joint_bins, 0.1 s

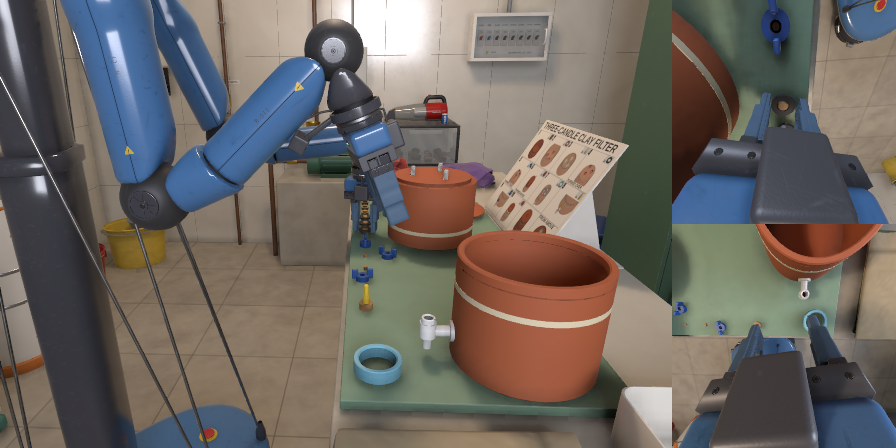R joints 15 -2 136 1 -113 -9, 426 -302 1027, 34 -7 -94, -9 -100 4, 62. L joints -9 14 81 0 -95 -112, 520 150 835, 0 0 -100, -86 51 0, 35. Torso joints 744. Base. Camera 216 -897 1223, 20 92 -33, 98 -22 -1

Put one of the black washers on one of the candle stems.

128 128 128 128 128 128 167 128 128 128 128 128 128 75 128 128 128 128
